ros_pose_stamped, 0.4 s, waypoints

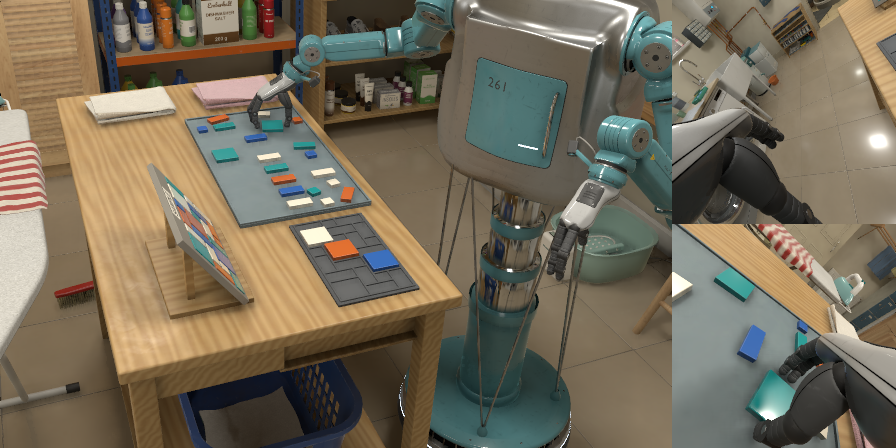R 108 -684 875, 0 0 -100, 71 -71 0, 63, tips 15 8 124, 21 86 125, 4 86 126. L 361 252 1006, -3 0 -100, -100 0 3, 96, tips 15 12 123, 21 -106 124, 4 -106 125. Base. Camera 1524 619 1782, -67 -51 -54, -62 78 3
right_pose: {position: {x: 0.1079, y: -0.6845, z: 0.8753}, orientation: {x: 0.924, y: 0.381, z: 0.000, w: 0.002}}
right_gripper: {position: 0.0634}
right_thumb: {thumb_x: 0.0148, thumb_y: 0.0076, thumb_z: 0.1244}
right_index: {index_x: 0.0211, index_y: 0.0860, index_z: 0.1254}
right_middle: {middle_x: 0.0038, middle_y: 0.0860, middle_z: 0.1255}
left_pose: {position: {x: 0.3608, y: 0.2517, z: 1.0058}, orientation: {x: 0.707, y: -0.707, z: -0.008, w: 0.011}}
left_gripper: {position: 0.0960}
left_thumb: {thumb_x: 0.0151, thumb_y: 0.0120, thumb_z: 0.1231}
left_index: {index_x: 0.0212, index_y: -0.1057, index_z: 0.1242}
left_middle: {middle_x: 0.0041, middle_y: -0.1062, middle_z: 0.1253}
base: {forward: 0.0000, left: 0.0000, turn_left: 0.000}

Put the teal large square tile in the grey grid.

right_pose: {position: {x: 0.1079, y: -0.6852, z: 0.8719}, orientation: {x: 0.924, y: 0.382, z: 0.000, w: 0.001}}
right_gripper: {position: 0.0384}
right_thumb: {thumb_x: 0.0149, thumb_y: 0.0131, thumb_z: 0.1244}
right_index: {index_x: 0.0211, index_y: 0.0791, index_z: 0.1254}
right_middle: {middle_x: 0.0038, middle_y: 0.0792, middle_z: 0.1255}
left_pose: {position: {x: 0.3607, y: 0.2518, z: 1.0058}, orientation: {x: 0.707, y: -0.707, z: -0.008, w: 0.011}}
base: {forward: -0.0001, left: -0.0002, turn_left: 0.000}
